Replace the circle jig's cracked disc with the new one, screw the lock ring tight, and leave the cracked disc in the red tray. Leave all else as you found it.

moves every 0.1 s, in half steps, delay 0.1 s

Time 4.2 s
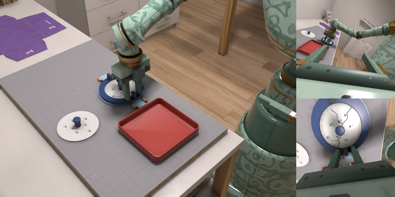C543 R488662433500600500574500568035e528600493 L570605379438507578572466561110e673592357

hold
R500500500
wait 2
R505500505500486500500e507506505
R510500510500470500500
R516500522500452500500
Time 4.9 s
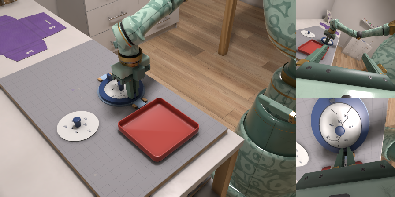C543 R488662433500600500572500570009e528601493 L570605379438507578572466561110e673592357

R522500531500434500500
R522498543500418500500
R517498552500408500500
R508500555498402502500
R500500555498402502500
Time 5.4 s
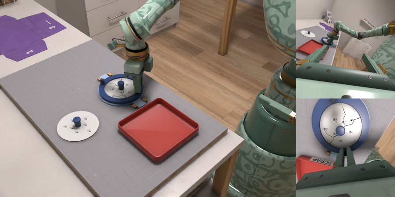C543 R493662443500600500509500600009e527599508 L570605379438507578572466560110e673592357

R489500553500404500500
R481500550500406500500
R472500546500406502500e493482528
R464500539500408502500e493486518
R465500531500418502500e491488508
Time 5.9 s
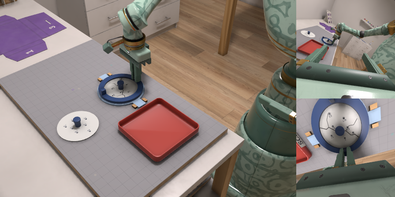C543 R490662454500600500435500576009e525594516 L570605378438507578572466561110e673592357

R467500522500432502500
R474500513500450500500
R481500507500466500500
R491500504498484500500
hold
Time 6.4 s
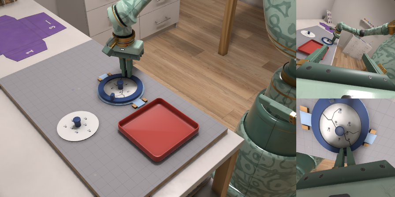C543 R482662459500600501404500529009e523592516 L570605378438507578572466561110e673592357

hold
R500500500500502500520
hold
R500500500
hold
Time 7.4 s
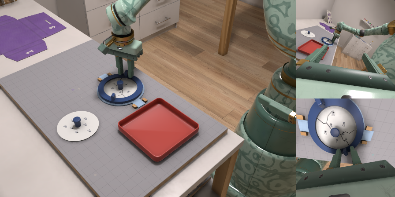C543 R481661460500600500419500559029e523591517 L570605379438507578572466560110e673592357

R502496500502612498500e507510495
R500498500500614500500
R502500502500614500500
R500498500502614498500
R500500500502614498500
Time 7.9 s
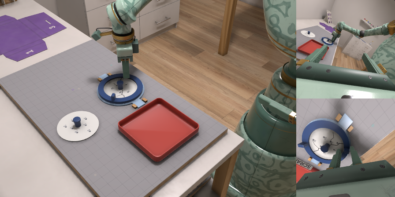C543 R482661460500600500499500600029e525593517 L570605379438507578572466561110e673592357

R500500500502614500500
R500500502500614500500e509512496
R500498500500614498500
R502502500502612498500
R500504500502610500500
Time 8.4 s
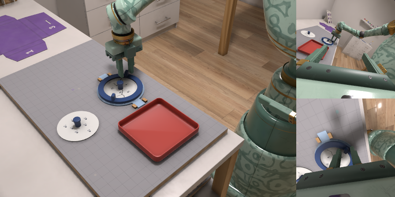C543 R482661460500600500591500542029e527596515 L570605379438507578572466561110e673592357

R500506500500600500500
R502504502500584498471
R502502502500550498500
R500500500500518500500
hold
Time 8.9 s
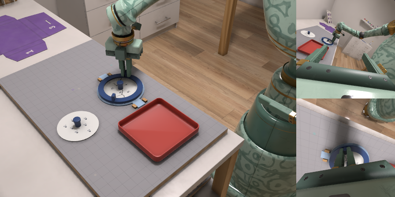C543 R482662460500600500597500474009e528597515 L570605379438507578572466561110e673592357

hold
hold
R486500502500478500500
R474500505500454500500
R462500503500434500500e488494478
R455500498500422502500
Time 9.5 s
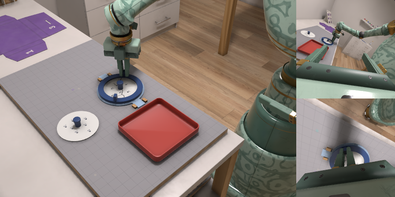C543 R479662460500600500599500489009e527596514 L570605379438507578572466561110e673592357

R454500490498416502500
R454500484498414502500
R459500475498414502500
R462500470498416502500
R467500463498416502500
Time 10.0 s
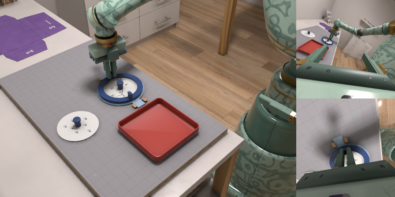C543 R468662457501600500579499561009e522593503 L570605379438507578572466561110e673592357

R473500460496416503500
R480500455496416503500
R486500454496418503500
R494500454498424502500
R499500460498434502500
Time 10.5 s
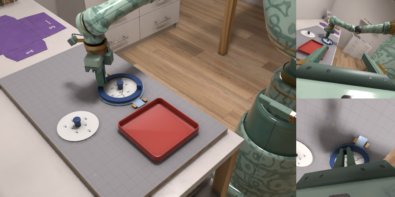C543 R462662447501600501512499599009e518588488 L570605379438507578572466561110e673592357

R501500469496452503500
R500500480496470503500
R500500488496484503500
hold
hold
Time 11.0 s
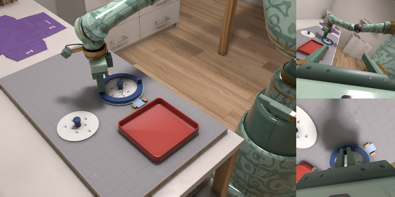C543 R462662441501600501472499596009e518587481 L570605379438507578572466561110e673592357

hold
R500500500500500500500
hold
hold
hold
R500500500500500500500
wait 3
R500500500500500500520
hold
hold
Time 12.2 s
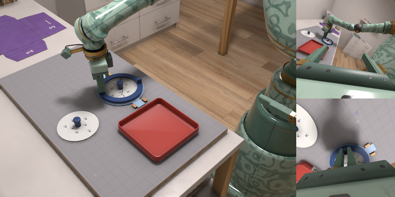C543 R462662441501600501471499596029e518587481 L570605379438507578572466561110e673592357

hold
R500498500498510500500
R500496498498542502500
R500494498498576500500
R500492498500598500500
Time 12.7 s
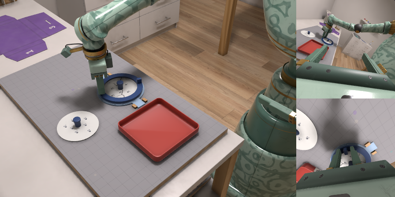C543 R462661440500600500484500599029e518587482 L570605379438507578572466561110e673592357

R500494500502608498500
R502498502502614498500
R500498502502614500500
R500500500502614500500
R500498500500614500500
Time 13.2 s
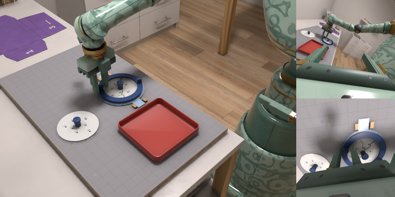C543 R462660440500600500573500568029e519588482 L570605379438507578572466561110e673592357

R502498500500614498500
R502500502500612498500
R502500500502614498500
R500500500502614498500
R500500500502614500500
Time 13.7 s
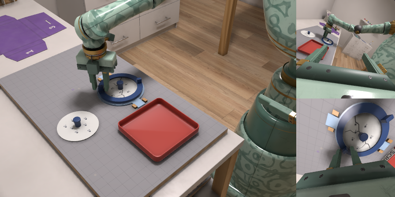C543 R462660440500600500596500471029e520589480 L570605379438507578572466561110e673592357

R500504502502610500500
R502506502500598500500
R500504500500580500471
R500502500500546500500
hold
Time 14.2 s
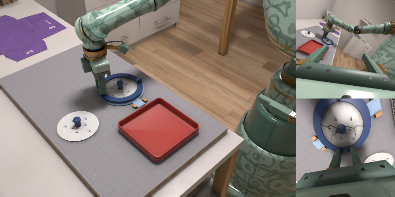C543 R462661440500600500534500406027e521590479 L570605379438507578572466561110e673592357

hold
hold
hold
R506500487500478500500
R512500476498454500500
R520500466498434500500
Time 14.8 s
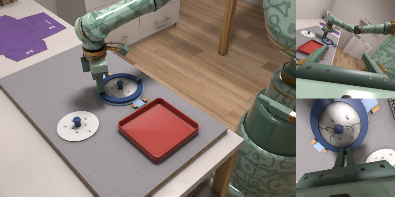C543 R462661439500600500533501406009e521590478 L570605379438507578572466561110e673592357

R528500463498420500500
R534500463498412500500
R539498469498412500500e508514513
R542498476498414500500
R546498484498414500500
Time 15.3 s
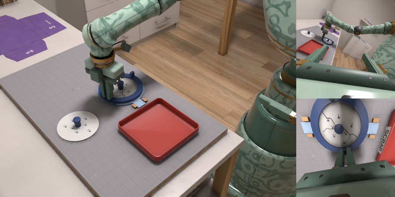C543 R470661431500600501587501451009e523592477 L570605379438507578572466560110e673592357

R548498494498412498500
R547498500498412498500
R546498510498414500500
R544498517498416500500
R536498520498424498500
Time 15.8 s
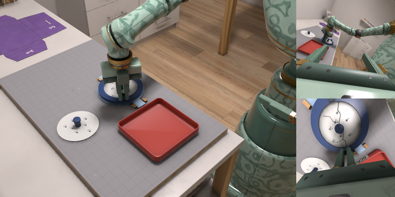C543 R483661430499600500593501537009e527598489 L570605378438507578572466560110e673592357

R528498519500436498500
R517500517500456498500
R510498512500472500500
R503498508500486500500
R500496502
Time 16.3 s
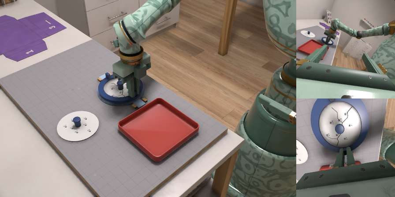C543 R489661434500600500568500574009e527599495 L570605379438507578572466560110e673592357

hold
R500494500
R500492502
R500488502
R500478500
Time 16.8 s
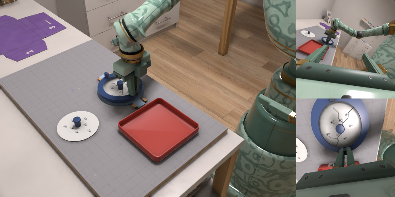C543 R489660434500600500567500574009e526599495 L570605379438507578572466560110e673592357

R500466500
R500462500
R500464502
R500474500
R500486500
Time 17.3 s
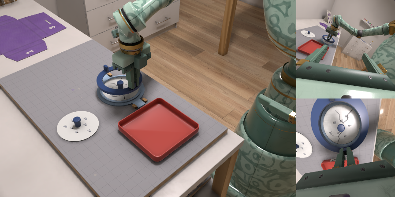C543 R489652434500600500567500574009e525597497 L570605379438507578572466560110e673592357

R500494500
hold
hold
R492498512
R482498524
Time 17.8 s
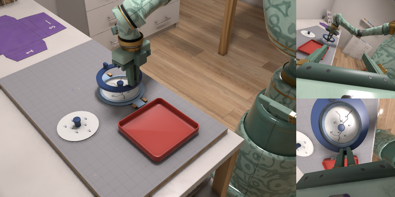C543 R489650434500600500567500574009e524596497 L570605379438507578572466561110e673592357

R465500545
R450502564
R436502583
R427504590
R425514593
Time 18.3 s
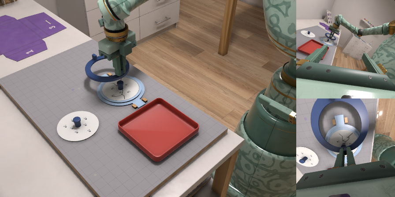C543 R476651450500600500567500574009e522593505 L570605379438507578572466561110e673592357

R427522592
R437532580
R448538564
R467538542
R480532524
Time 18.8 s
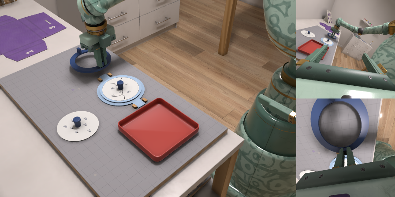C543 R459658470501600500567499574009e519589508 L570605379438507578572466561110e673592357

R492524512
R498516502
R500508500500500502500
R502502498
hold
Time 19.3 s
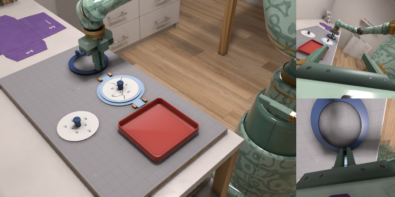C543 R458663472500600501567500574009e519589506 L570605379438507578572466561110e673592357

hold
R502500500498500498539
hold
hold
hold
R500494500
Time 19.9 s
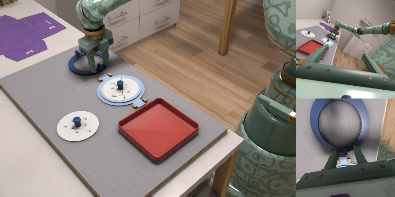C543 R458663472500600500567500574048e519589506 L570605379438507578572466561110e673592357

R500484500
R502472498501498504500
R507460495502492510500
R514456485503480518500
R524458475507468529500e517504552
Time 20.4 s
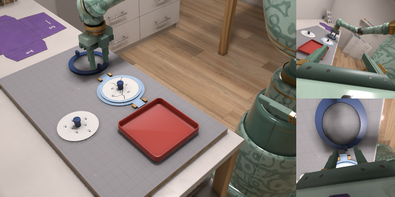C543 R459657471495600501564503577048e520589513 L570605379438507578572466560110e673592357

R532466464509458539500e524508553
R539474454511450549500
R545484447511444553500
R547490443512440555500
R547494443514442554500
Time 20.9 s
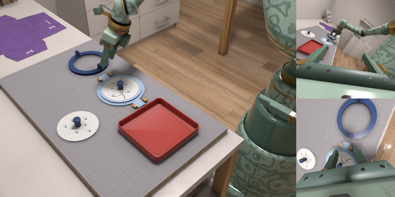C543 R467650461460591500528512595048e525590523 L570605379438507578572466560110e673592357

R545496445512444555500
R542500450508450547500
R535506459509460537500
R523508471507472525500
R513508483503484516500
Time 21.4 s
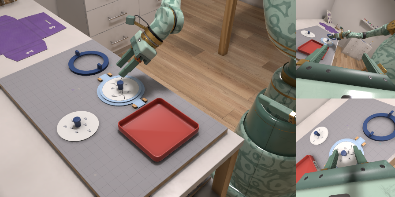C543 R479649448428567481477503597048e531594527 L570605379438507578572466560110e673592357

R505508495
hold
R500500500
hold
hold
hold
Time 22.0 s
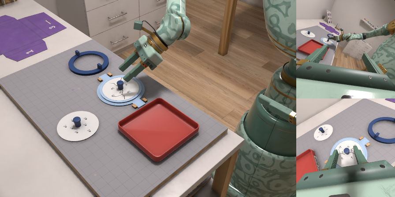C543 R480651445425562476470500595048e532595527 L570605379438507578572466561110e673592357

R496508499
R489518498
R483532495
R479542494
R481536493
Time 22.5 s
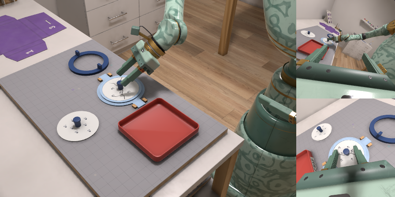C543 R477656444425562476470500595048e532597525 L570605379438507578572466561110e673592357

R487524494
R493510497
hold
R502500502
R502500502500500500460
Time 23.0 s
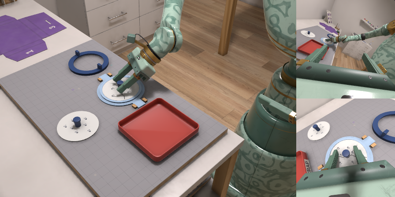C543 R475661443425562476470500595048e532599521 L570605379438507578572466561110e673592357

R500500500500500500460
R500498500500500500460
hold
hold
R500500500500500500473
hold
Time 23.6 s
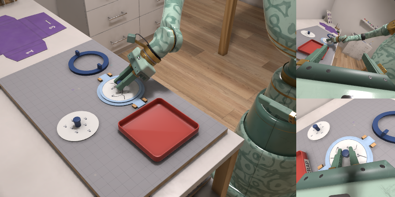C543 R475661443425562476470500595020e532599521 L570605379438507578572466561110e673592357

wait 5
R500492500
R500484500
R504470497500498500500
R506460491500496502500
R517458472500492500500
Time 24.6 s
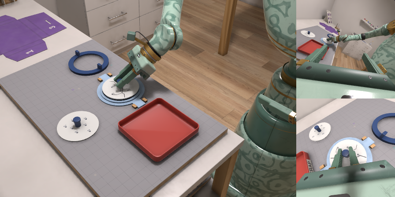C543 R475656443426562476469500595020e531597523 L570605379438507578572466560110e673592357

R530464452500486500500
R544476429500480500500
R556486413498476500500
R564494403498472500500
R565498399498470500500
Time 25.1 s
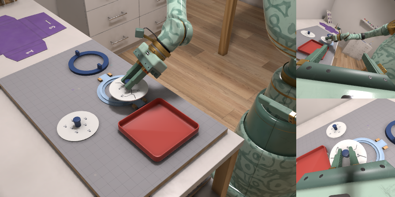C543 R484650429429562466456500590020e531599517 L570605379438507578572466561110e673592357

R565500399500470500500
R562502406500472500500
R553504423500478500500
R540506442498482500500
R526506465498488500500
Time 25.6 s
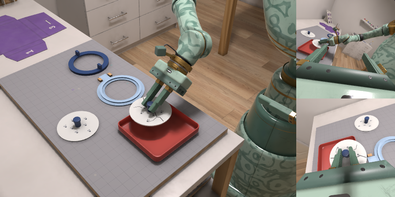C543 R501651404440562450436500577020e533604503 L570605378438507578572466561110e673592357

R513506481500494500500
hold
hold
hold
hold
hold
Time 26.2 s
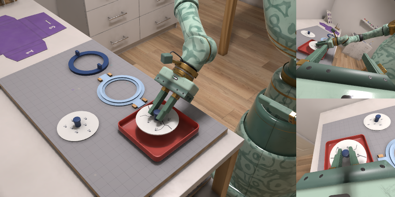C543 R504652399443562446431500573020e533605499 L570605378438507578572466561110e673592357

R500498502
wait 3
R502508500
R502520500
R502532502
R500538502
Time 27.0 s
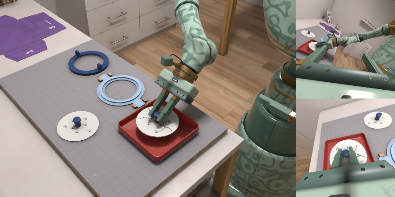C543 R504655399443562446431500573020e534605499 L570605379438507578572466561110e673592357

R500530502
R500520500
hold
hold
hold
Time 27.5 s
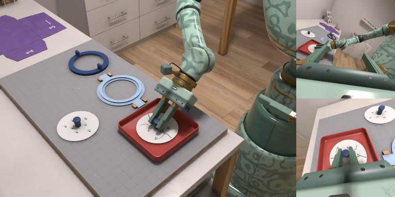C543 R504661399443562446431500573020e535606497 L570605379438507578572466561110e673592357

R500500502500500500528
hold
hold
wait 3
R502494502
R505484503
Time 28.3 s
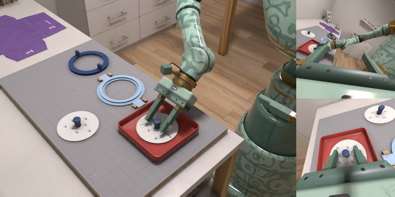C543 R504661399443562446431500573048e535606498 L570605379438507578572466561110e673592357

R499472504
R489462506500502500500
R471458509500506500500
R447460511498510500500
R423468512498512500500
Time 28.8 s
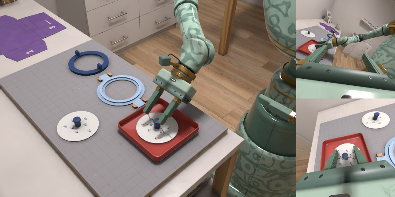C543 R502654400442562447433500574048e533604500 L570605379438507578572466560110e673592357

R399478514498514502500
R387488514500516502500
R383494515500518500500
R387498514498518502500
R391502513498516502500
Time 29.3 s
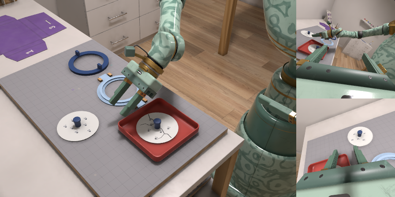C543 R475649403435561455443500582048e526598497 L570605379438507578572466561110e673592357

R405508513498514502500
R426510509500512500500
R452512506500508500500
R474512503
R490510502
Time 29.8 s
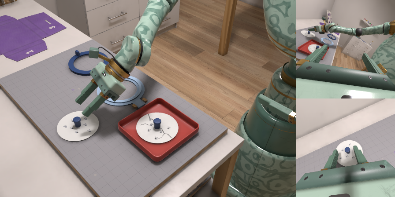C543 R452651406429560463454500589048e523594487 L570605378438507578572466561110e673592357

hold
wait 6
R502498500
hold
hold
R500500500
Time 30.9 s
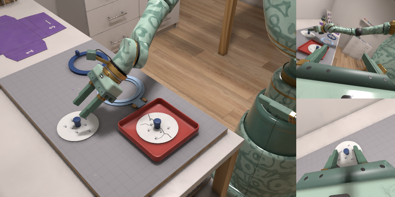C543 R451652406429560463454500589048e523594486 L570605379438507578572466561110e673592357

hold
R500500500
R498508498
R493518495
R484532491500502500500
R479542487
R484536489
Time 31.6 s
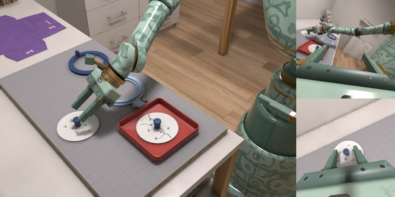C543 R449656405429560463454500589048e524594481 L570605379438507578572466561110e673592357

R491524494
R496512499
hold
hold
R502498500500500500460
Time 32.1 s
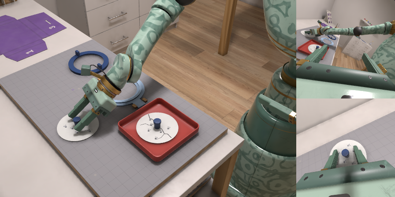C543 R446662403428560463455500589048e527593471 L570605379438507578572466561110e673592357

R500498502500500500460
R500500502500500500460
R500500500500500500490
R502500500500500500490
R502500500500500500490
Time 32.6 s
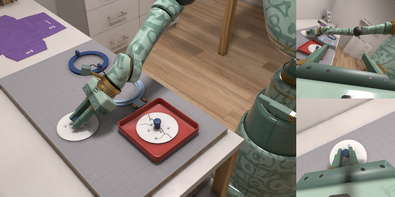C543 R446662403428560463455500589020e527593471 L570605379438507578572466561110e673592357

hold
hold
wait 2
R500492500
R500482502
R501470506
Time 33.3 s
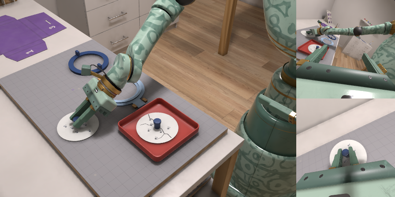C543 R447661403428560463455500589020e527593472 L570605379438507578572466560110e673592357

R506462513
R519460527500502500500
R532464545500506500500
R546476565500508500500
R555486582500510500500
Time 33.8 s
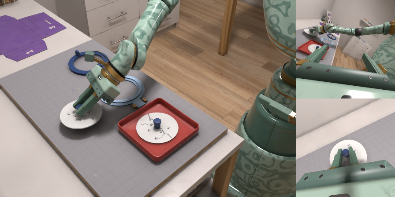C543 R451653409428560465456500590020e523595487 L570605378438507578572466560110e673592357

R563494592498512502500
R566500596500512502500
R563504592500512500500e528506588
R558506585500510500500
R547512567500508500500
